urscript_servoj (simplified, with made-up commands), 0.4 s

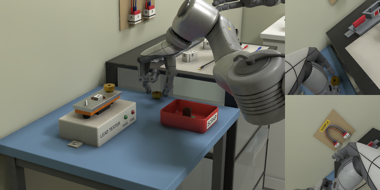R joints 11 43 9 130 60 -53 92, 611 -289 230, 34 93 -11, 92 -35 -14, 104, tips 9 -10 133, 25 112 135, 7 113 135, -11 113 131. L joints 66 14 -59 76 30 -79 63, 753 -70 23, 0 1 -100, -99 11 0, 18, tips 15 -27 134, 16 -74 136, 6 -47 80, -11 -43 71. Torso joints 640. Camera 342 1008 443, 36 -86 -35, -92 -38 -1
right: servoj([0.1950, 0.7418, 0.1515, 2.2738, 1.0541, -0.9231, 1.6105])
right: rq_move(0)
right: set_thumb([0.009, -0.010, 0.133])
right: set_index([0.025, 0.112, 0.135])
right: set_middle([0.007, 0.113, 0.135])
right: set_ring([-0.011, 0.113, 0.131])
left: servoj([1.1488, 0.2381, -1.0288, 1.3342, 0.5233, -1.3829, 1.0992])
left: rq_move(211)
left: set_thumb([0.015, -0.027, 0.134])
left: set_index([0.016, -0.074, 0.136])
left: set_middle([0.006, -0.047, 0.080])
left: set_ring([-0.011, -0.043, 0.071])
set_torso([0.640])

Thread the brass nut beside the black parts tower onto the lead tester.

left: servoj([1.1390, 0.2368, -1.0299, 1.3303, 0.5173, -1.3694, 1.1016])
left: rq_move(255)
left: set_thumb([0.015, -0.034, 0.133])
left: set_index([0.017, -0.064, 0.134])
